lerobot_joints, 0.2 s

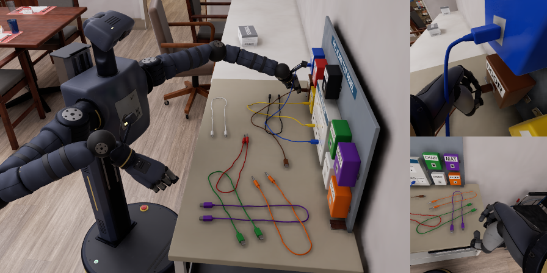R joints 73 86 -52 131 -90 62 -118, 439 -250 224, 3 50 -86, 100 -7 0, 14, tips 18 26 107, 18 67 108, 6 43 75, -10 40 67, -21 39 59. L joints 95 66 -119 53 56 -58 129, 563 761 48, 46 21 -86, 38 -93 -3, 0, tips 15 -37 107, 19 -53 107, 7 -45 65, -10 -42 58, -22 -41 53. Torso joints 592. Base. Camera 950 -909 941, -40 72 -57, 88 47 -4
{"right_j1.pos": 72.8, "right_j2.pos": 86.2, "right_j3.pos": -51.8, "right_j4.pos": 130.9, "right_j5.pos": -90.2, "right_j6.pos": 62.2, "right_j7.pos": -117.9, "right_grip.pos": 15, "right_thumb_x.pos": 17.5, "right_thumb_y.pos": 26.1, "right_thumb_z.pos": 106.6, "right_index_x.pos": 17.6, "right_index_y.pos": 67.4, "right_index_z.pos": 107.8, "right_middle_x.pos": 6.1, "right_middle_y.pos": 43.4, "right_middle_z.pos": 74.5, "right_ring_x.pos": -9.9, "right_ring_y.pos": 40.0, "right_ring_z.pos": 66.6, "right_little_x.pos": -21.3, "right_little_y.pos": 39.0, "right_little_z.pos": 59.2, "left_j1.pos": 95.2, "left_j2.pos": 65.8, "left_j3.pos": -119.3, "left_j4.pos": 53.1, "left_j5.pos": 56.3, "left_j6.pos": -58.2, "left_j7.pos": 128.8, "left_grip.pos": 0, "left_thumb_x.pos": 15.2, "left_thumb_y.pos": -37.3, "left_thumb_z.pos": 106.5, "left_index_x.pos": 19.1, "left_index_y.pos": -53.1, "left_index_z.pos": 106.8, "left_middle_x.pos": 6.7, "left_middle_y.pos": -44.5, "left_middle_z.pos": 65.4, "left_ring_x.pos": -10.5, "left_ring_y.pos": -42.0, "left_ring_z.pos": 57.9, "left_little_x.pos": -21.7, "left_little_y.pos": -41.2, "left_little_z.pos": 52.6, "t1.pos": 591.9, "forward.pos": 0.0, "left.pos": 0.0, "turn_left.pos": 0.0}

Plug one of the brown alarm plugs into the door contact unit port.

{"right_j1.pos": 72.8, "right_j2.pos": 85.6, "right_j3.pos": -51.8, "right_j4.pos": 130.6, "right_j5.pos": -90.5, "right_j6.pos": 62.5, "right_j7.pos": -117.6, "right_grip.pos": 15, "right_thumb_x.pos": 17.5, "right_thumb_y.pos": 25.9, "right_thumb_z.pos": 106.7, "right_index_x.pos": 17.6, "right_index_y.pos": 67.5, "right_index_z.pos": 107.9, "right_middle_x.pos": 6.1, "right_middle_y.pos": 43.5, "right_middle_z.pos": 74.7, "right_ring_x.pos": -9.9, "right_ring_y.pos": 40.1, "right_ring_z.pos": 66.8, "right_little_x.pos": -21.1, "right_little_y.pos": 39.0, "right_little_z.pos": 59.0, "left_j1.pos": 94.9, "left_j2.pos": 65.3, "left_j3.pos": -119.2, "left_j4.pos": 52.6, "left_j5.pos": 56.4, "left_j6.pos": -58.3, "left_j7.pos": 128.5, "left_grip.pos": 0, "left_thumb_x.pos": 18.2, "left_thumb_y.pos": -35.3, "left_thumb_z.pos": 104.5, "left_index_x.pos": 19.1, "left_index_y.pos": -58.1, "left_index_z.pos": 105.8, "left_middle_x.pos": 6.7, "left_middle_y.pos": -41.5, "left_middle_z.pos": 70.4, "left_ring_x.pos": -10.5, "left_ring_y.pos": -41.0, "left_ring_z.pos": 61.9, "left_little_x.pos": -20.7, "left_little_y.pos": -39.2, "left_little_z.pos": 57.6, "t1.pos": 591.8, "forward.pos": 0.2, "left.pos": 0.0, "turn_left.pos": -0.1}
